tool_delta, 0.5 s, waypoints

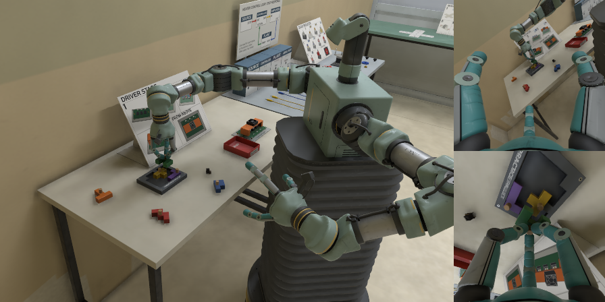R -202 764 1238, 6 100 5, -84 2 53, 7, tips 0 -11 146, 10 6 146, -11 6 146. L 117 582 803, -51 7 85, 86 1 51, 142, tips 0 82 147, 71 -41 147, -71 -41 147. Base. Camera 849, 2 51 86, 100 -4 0

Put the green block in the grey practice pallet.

R501499526500502504493t500506497i493496496m508496496 L500500501 B500500500
